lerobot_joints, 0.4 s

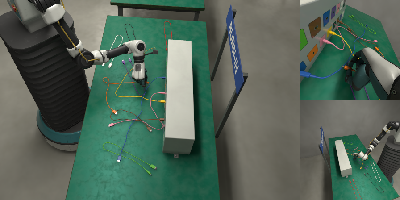R joints 4 23 78 -13 -101 140, 319 -522 39, 17 -22 -96, -78 -63 1, 1, tips 18 34 107, 19 54 109, 7 46 62, -10 44 55, -22 42 50. Torso joints 439. Base. Camera -347 -1309 1344, 38 43 -82, 77 -64 3
{"j1.pos": 4.4, "j2.pos": 23.4, "j3.pos": 77.7, "j4.pos": -12.9, "j5.pos": -100.8, "j6.pos": 140.3, "grip.pos": 1, "thumb_x.pos": 17.8, "thumb_y.pos": 34.0, "thumb_z.pos": 106.7, "index_x.pos": 19.2, "index_y.pos": 54.2, "index_z.pos": 108.9, "middle_x.pos": 6.7, "middle_y.pos": 45.8, "middle_z.pos": 61.7, "ring_x.pos": -10.2, "ring_y.pos": 43.9, "ring_z.pos": 55.2, "little_x.pos": -21.9, "little_y.pos": 41.9, "little_z.pos": 50.2, "t1.pos": 438.9, "forward.pos": 0.0, "left.pos": 0.0, "turn_left.pos": 0.0}

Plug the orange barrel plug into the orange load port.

{"j1.pos": 7.4, "j2.pos": 26.5, "j3.pos": 71.3, "j4.pos": -12.1, "j5.pos": -92.0, "j6.pos": 132.6, "grip.pos": 0, "thumb_x.pos": 18.8, "thumb_y.pos": 51.0, "thumb_z.pos": 94.7, "index_x.pos": 23.2, "index_y.pos": 33.2, "index_z.pos": 91.9, "middle_x.pos": 6.7, "middle_y.pos": 44.8, "middle_z.pos": 62.7, "ring_x.pos": -10.2, "ring_y.pos": 42.9, "ring_z.pos": 55.2, "little_x.pos": -21.4, "little_y.pos": 41.8, "little_z.pos": 50.3, "t1.pos": 438.9, "forward.pos": 0.0, "left.pos": 0.0, "turn_left.pos": 0.0}
